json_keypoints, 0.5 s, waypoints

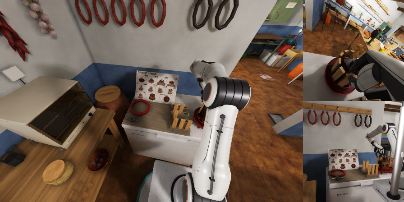R 647 -133 1058, 1 -3 -100, -49 -87 2, 9, tips 21 51 176, 33 80 178, 9 81 177, -14 61 79, -31 59 72. Base. Head 12 46. Camera 21 173 1636, 68 14 -72, 20 -98 0
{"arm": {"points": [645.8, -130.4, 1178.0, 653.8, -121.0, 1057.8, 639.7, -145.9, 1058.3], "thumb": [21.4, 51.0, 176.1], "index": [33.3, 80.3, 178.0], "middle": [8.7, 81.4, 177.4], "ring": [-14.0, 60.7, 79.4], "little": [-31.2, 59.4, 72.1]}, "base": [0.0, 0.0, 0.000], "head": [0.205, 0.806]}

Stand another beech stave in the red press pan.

{"arm": {"points": [646.1, -130.6, 1172.7, 651.8, -124.7, 1052.6, 642.0, -142.1, 1052.9], "thumb": [23.4, 67.7, 170.6], "index": [32.0, 70.8, 173.9], "middle": [8.4, 73.7, 173.5], "ring": [-14.2, 60.5, 79.5], "little": [-30.3, 58.7, 73.0]}, "base": [-0.1, 0.0, -0.001], "head": [0.204, 0.806]}
